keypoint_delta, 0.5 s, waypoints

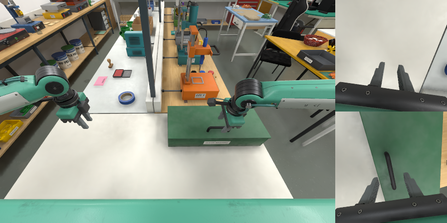R 244 464 333, 0 99 17, 0 -17 99, 56. L -338 434 319, 0 100 1, 0 -1 100, 29. Base. Head 0 49. Camera 631, 0 75 66, 100 0 0

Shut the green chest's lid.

R530444469500498467500508493 L500500500 B500500500
